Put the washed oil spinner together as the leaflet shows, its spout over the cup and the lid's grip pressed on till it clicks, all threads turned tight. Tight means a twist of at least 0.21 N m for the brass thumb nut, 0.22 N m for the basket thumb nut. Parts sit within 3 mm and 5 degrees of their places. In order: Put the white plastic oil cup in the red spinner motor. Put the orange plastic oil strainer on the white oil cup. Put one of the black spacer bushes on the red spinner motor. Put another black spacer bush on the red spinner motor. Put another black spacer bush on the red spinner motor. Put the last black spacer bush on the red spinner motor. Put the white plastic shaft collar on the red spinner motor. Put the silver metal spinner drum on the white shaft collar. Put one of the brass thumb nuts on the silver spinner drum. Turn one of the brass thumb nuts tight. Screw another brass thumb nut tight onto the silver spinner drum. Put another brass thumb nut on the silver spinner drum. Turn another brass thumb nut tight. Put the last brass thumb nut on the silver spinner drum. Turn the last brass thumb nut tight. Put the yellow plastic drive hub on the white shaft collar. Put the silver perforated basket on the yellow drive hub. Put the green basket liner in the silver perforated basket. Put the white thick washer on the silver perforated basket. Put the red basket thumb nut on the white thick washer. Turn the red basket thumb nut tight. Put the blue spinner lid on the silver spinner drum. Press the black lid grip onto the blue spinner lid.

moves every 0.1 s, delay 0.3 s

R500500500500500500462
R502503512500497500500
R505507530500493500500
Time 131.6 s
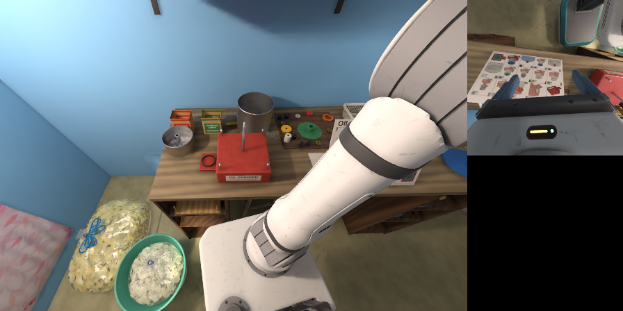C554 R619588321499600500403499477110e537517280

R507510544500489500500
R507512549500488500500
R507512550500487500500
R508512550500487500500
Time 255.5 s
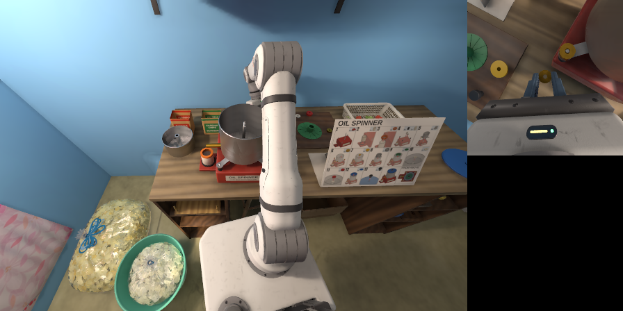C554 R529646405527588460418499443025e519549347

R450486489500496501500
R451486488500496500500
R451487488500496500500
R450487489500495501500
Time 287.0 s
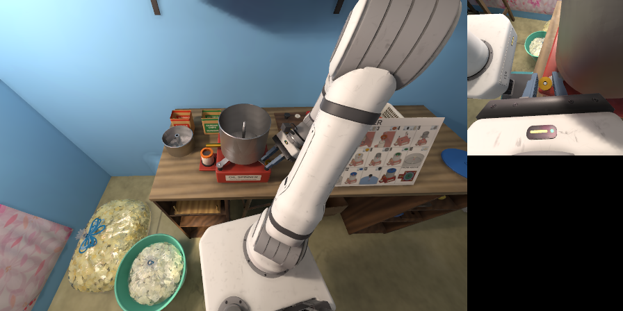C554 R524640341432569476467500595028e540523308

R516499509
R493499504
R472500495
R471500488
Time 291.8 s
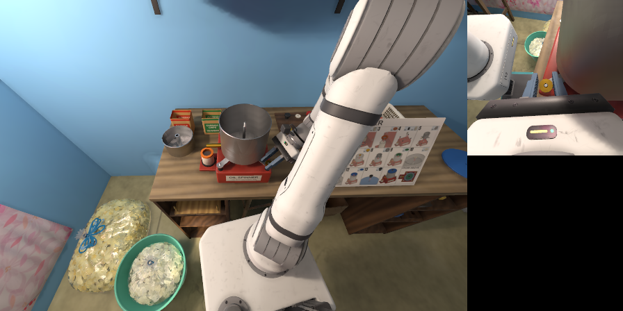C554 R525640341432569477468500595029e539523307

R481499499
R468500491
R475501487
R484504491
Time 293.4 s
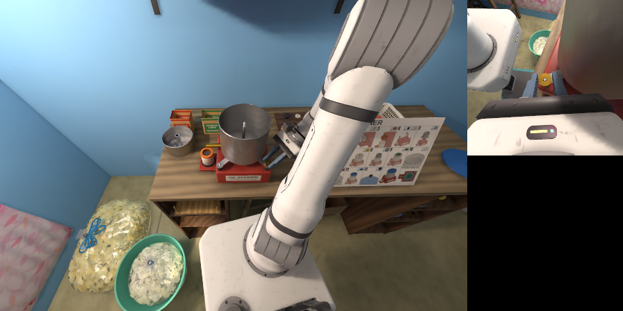C554 R526640342435569469457500590029e540524309

hold
R500500500500500500487
hold
hold
hold
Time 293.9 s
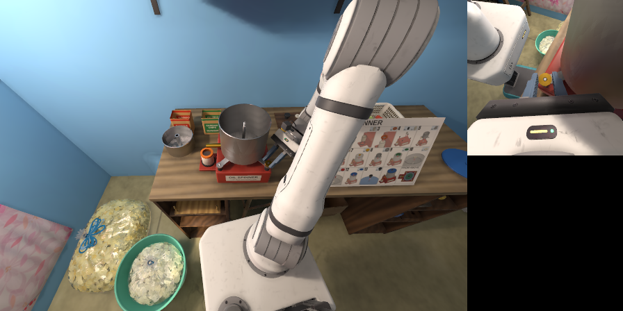C554 R527640342438569463449500586028e539525312

hold
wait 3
R499500501500506500500
R499500501500513500500
R499500501501516500500
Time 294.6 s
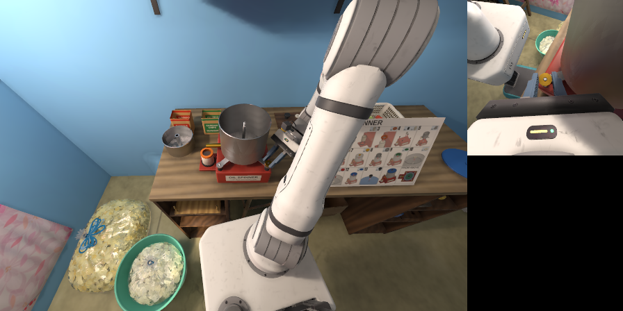C554 R527640342438569463448500586026e539525312

R499500501500516500500
R499499501500516500500
R500499502500514500500
R500499501500509500500
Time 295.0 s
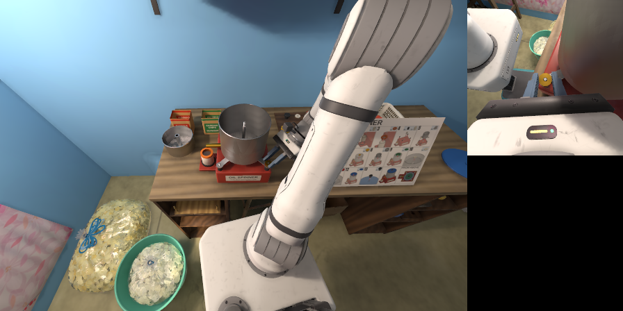C554 R526640342433569473462500592026e540524309

hold
hold
R500499501500502500500
R500499501500503500500
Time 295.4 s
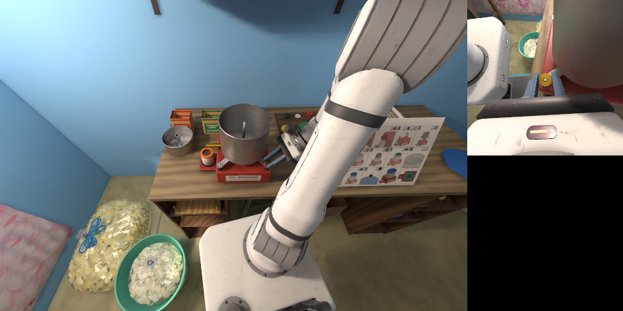C554 R526640342429569485479500598025e541523305

R500499501500507500500
R500499501500511500500
R500499502500514501500
R500499502500514501500
R500499501500509500500
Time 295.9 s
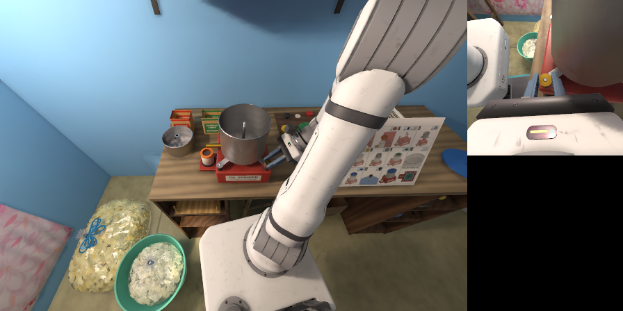C554 R526640342429569487483500598025e540522304

hold
hold
R501500501501502500518
hold
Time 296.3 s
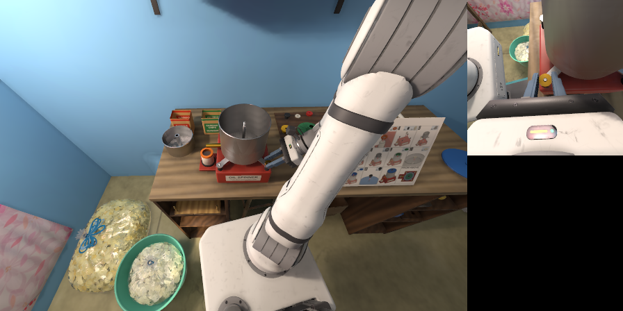C554 R526640343428569498497500600025e540521301

hold
R500499500500502500500
hold
R500500500
R504492501500499500500
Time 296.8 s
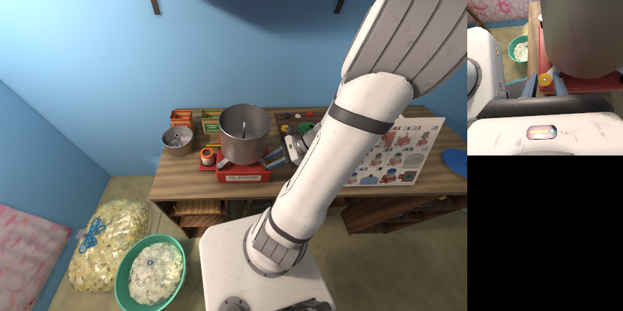C554 R526640343428569499499500600036e540521301

R510478502500496500500
R515475507500491499500
R519484515500486498500
R520494522500482498500
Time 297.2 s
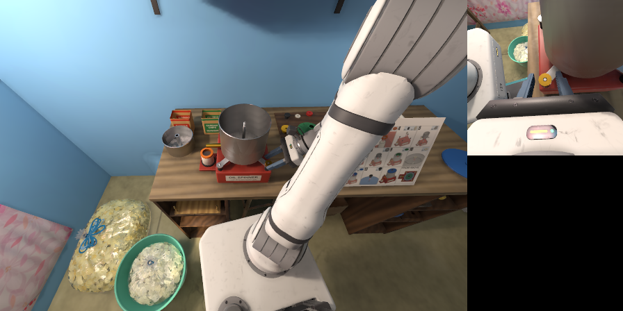C554 R527638343428569499499500600043e540521300

R520500523500481498500
R520503522501481498500
R521504523501482498500
R521505524501482498500
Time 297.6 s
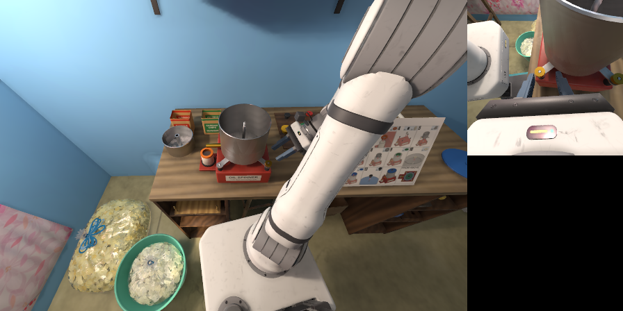C554 R534631348431571486480500598043e541522303

R521505523501481498500
R521505523501481498500
R521505523501482498500
R522506523501482498500
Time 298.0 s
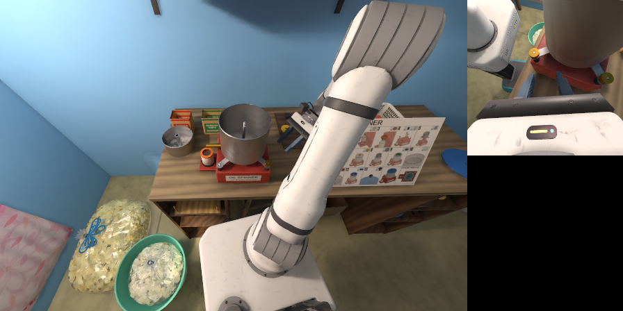C554 R544633358439573468454500589043e545528316

R522506522502481499500
R523505522502481499500
R524505522502482498500
R524505522502482498500
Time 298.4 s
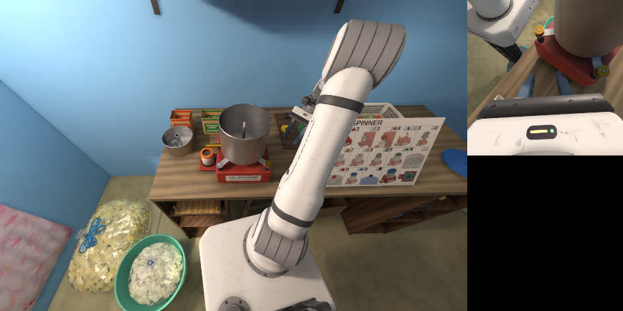C554 R553635368452575454431500572043e548536328

R525505521501481499500
R526505521501481499500
R527505521502481499500
R527505520502481499500
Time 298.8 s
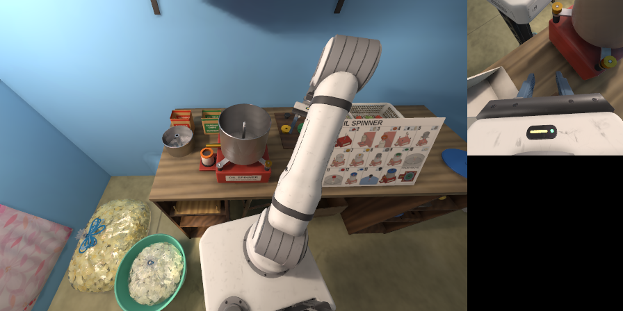C554 R564637378468577445413500550043e550544337

R527505519502482499500
R528505519502482499500
R529505519503481499500
R529505518502481500500
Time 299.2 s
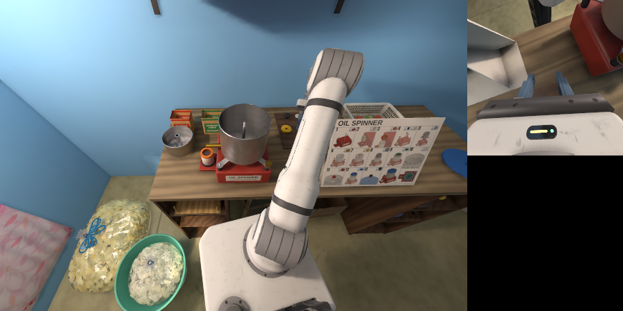C554 R575639387485579440403500523043e552553345

R529505518502481500500
R530505517502481500500
R531505516502481500500
R531505516502481500500
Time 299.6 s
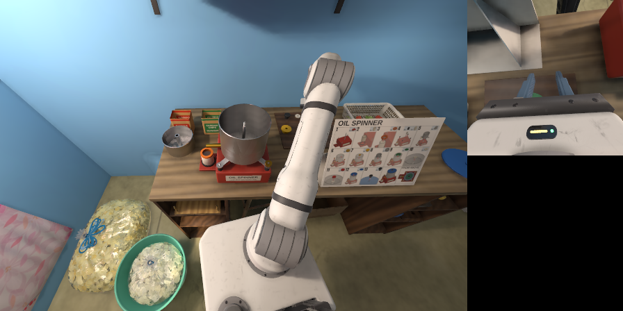C554 R588642395502581441400500496043e553560350

R531505516502481500500
R531505515502482500500
R532505514502482501500
R532505514502481501500
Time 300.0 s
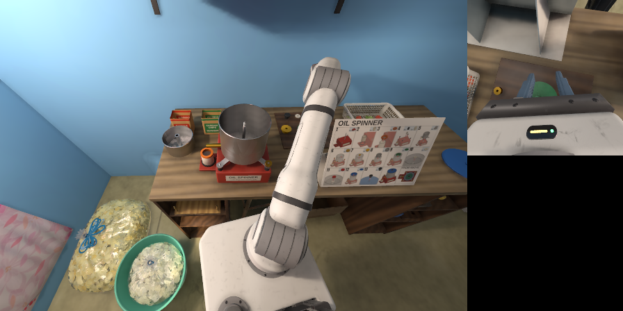C554 R601644402518582446405500468043e556566352

R531505514502481501500
R530504514502481501500
R531505515502481501500
R531507515502481501500
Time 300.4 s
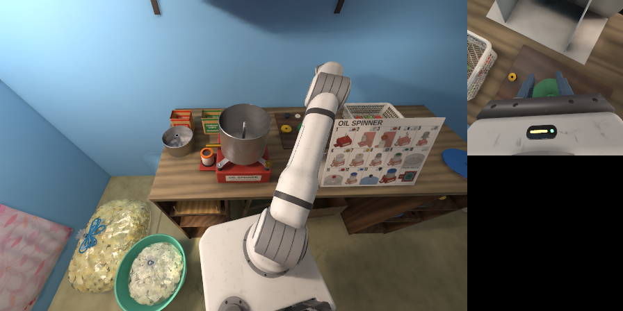C554 R615647408530584455418499443043e559570353

R530509514502481501500
R528512513501481501500
R525517512501482501500
R518521510501484501500
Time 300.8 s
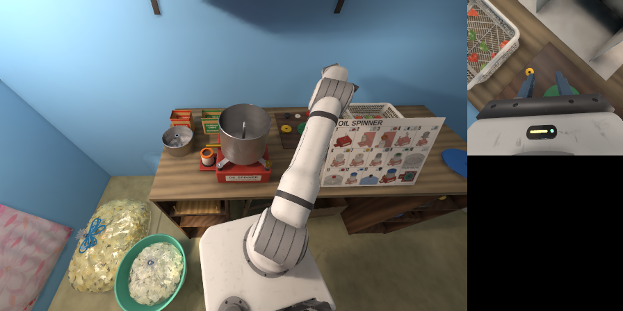C554 R628649414540586468437500422043e563574354

R510521506501487501500
R504516503501491501500
R501508501
hold
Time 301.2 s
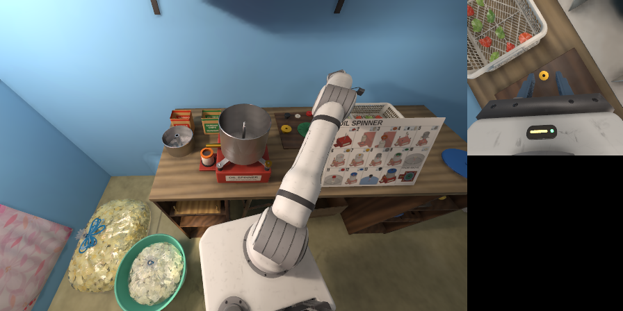C554 R639656419545587480460500408043e568579353

hold
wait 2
R500505500500495500500
R500511500500490500500
R500516499500488500500
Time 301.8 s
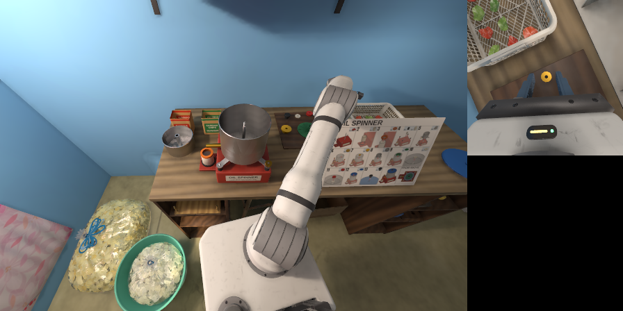C554 R640661420545588484467500406043e569579353

R500518500500489500500
R500519500
R500517500500498500500
R500510499
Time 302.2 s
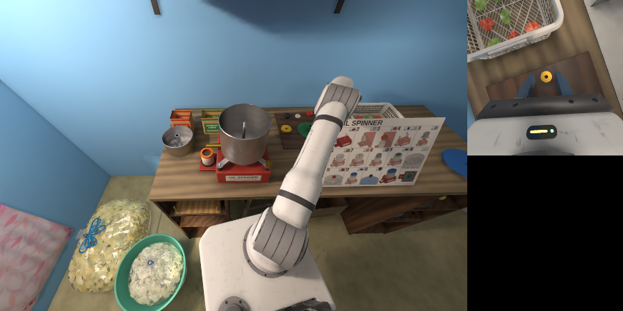C554 R640665420547588490478500402043e569577352

hold
hold
hold
R500500500500500500477
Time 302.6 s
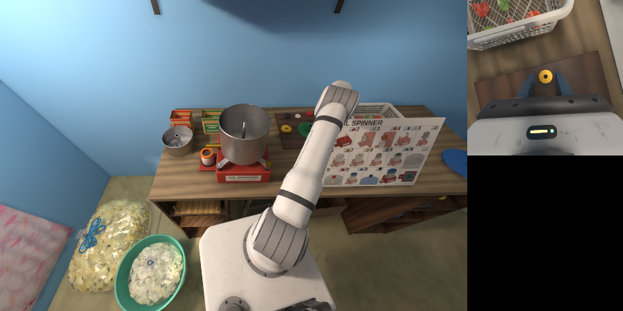C554 R640672420547588492484500401043e569579352

hold
hold
hold
hold
hold
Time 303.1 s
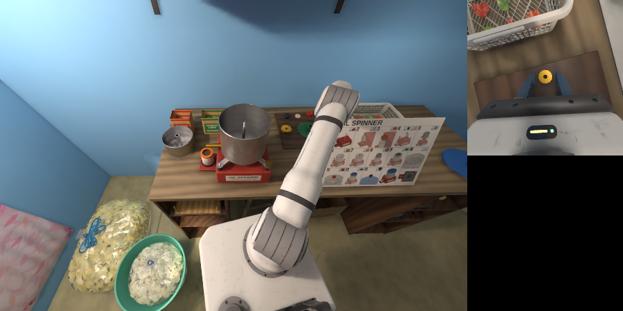C554 R640672420547588493484500401042e569579353

R500497500
R498483499
R494468498500499500500
R483460493500498500500
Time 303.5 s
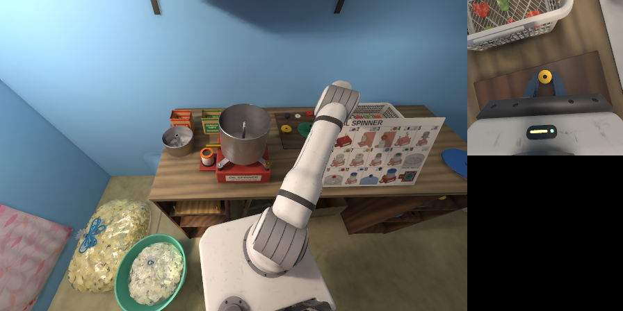C554 R640672420547588493484500401027e569579353

R471460488500497500500
R463461485500497500500
R461464484499498500500
R461466483499498501500
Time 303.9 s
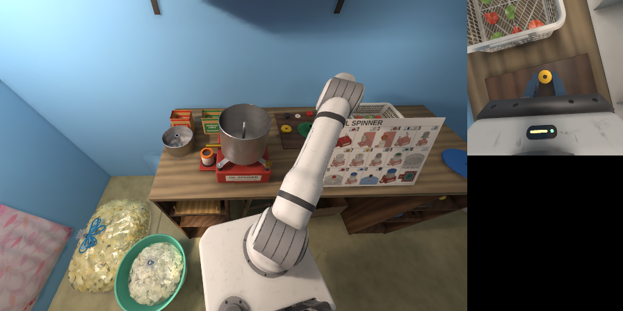C554 R637661419548588493486500401027e566570349

R461466483499497501500
R460465483500497500500
R460466484500497500500
R460466484499497500500
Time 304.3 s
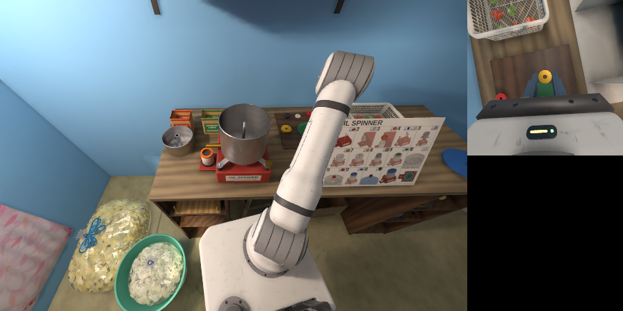C554 R620645412548588495490500401027e555550341

R460466483499497501500
R460467483500498501500
R459467483500498500500
R458469483499497500500
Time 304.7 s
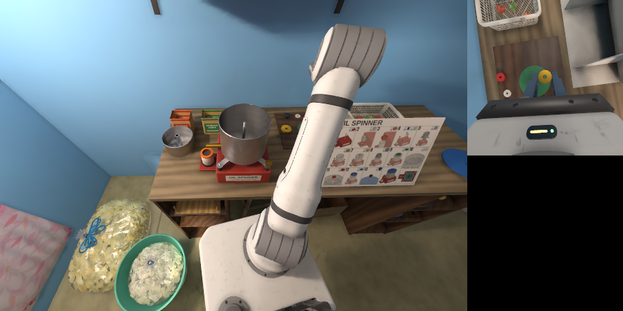C554 R603630405548587498495500400027e544536329

R457471481499497501500
R457473480500497501500
R456475479500497500500
R454479478500497500500
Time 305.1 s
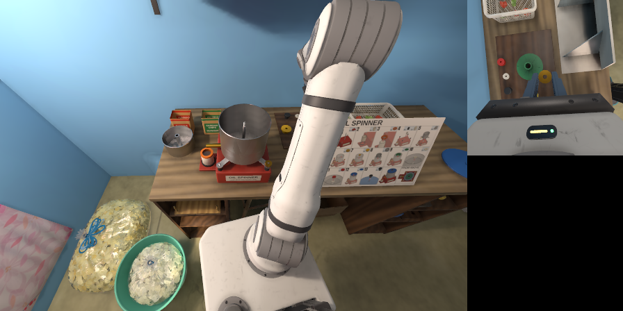C554 R585616398548587500499500400027e534526316

R453482478500497501500
R453485477499497501500
R453487476499498500500
R452491475500498500500
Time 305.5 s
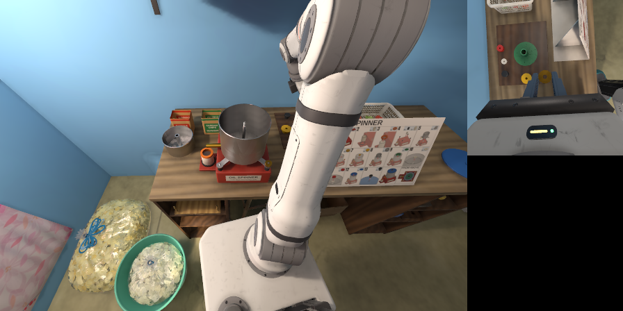C554 R566605389548588502504500400027e526520302

R452493474500497501500
R452496474499497501500
R452498474499497501500
R452499474500497501500
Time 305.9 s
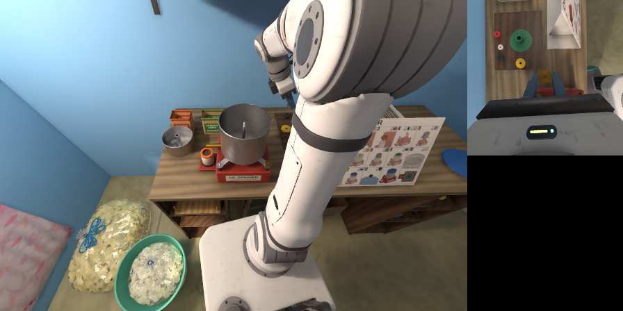C554 R546600379548587504508500400027e521517289

R452498473500497501500
R451499473499497500500
R451499474499498500500
R451499474500498501500
